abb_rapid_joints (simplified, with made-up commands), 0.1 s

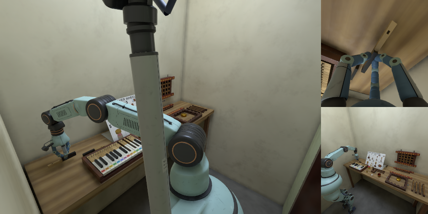R joints -20 66 40 -3 68 21, 635 234 55, -1 -1 -100, 100 -1 -1, 4, tips 0 -16 146, 5 5 145, -5 5 145. Torso joints 283. Base. Camera -252 411 649, 61 -70 -37, -75 -66 1
MoveAbsJ [-19.8,65.8,39.7,-3.3,68.3,21.2], v10, fine, tool0;
g_MoveTo 4.3;
Set_thumb [0.0,-16.4,146.0];
Set_index [4.7,4.8,145.4];
Set_middle [-5.3,4.9,144.6];
Set_torso [282.8];
Set_base [0.0,0.0,0.0];

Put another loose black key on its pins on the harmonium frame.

MoveAbsJ [-18.6,61.6,45.4,-3.1,66.9,23.6], v300, fine, tool0;
g_MoveTo 24.1;
Set_thumb [0.0,9.3,130.5];
Set_index [-23.0,-13.2,119.7];
Set_middle [21.3,-12.1,120.8];
Set_base [0.1,0.0,0.0];
